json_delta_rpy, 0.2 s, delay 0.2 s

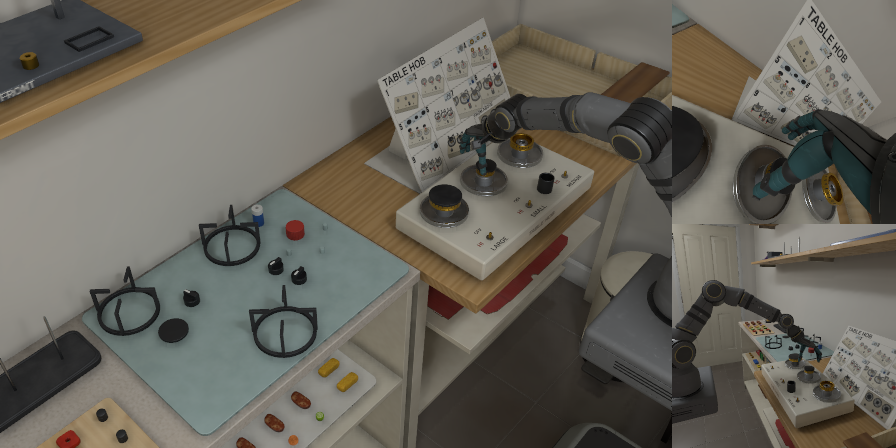R 600 -47 138, 2 0 -100, 90 -43 2, 76, tips 12 -5 105, 18 83 105, 4 83 105. Base. Camera -132 1136 1159, 53 -53 -66, -72 -69 -3

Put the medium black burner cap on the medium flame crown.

{"base": {"forward": 9.2, "left": 36.7, "turn_left": -0.1}}
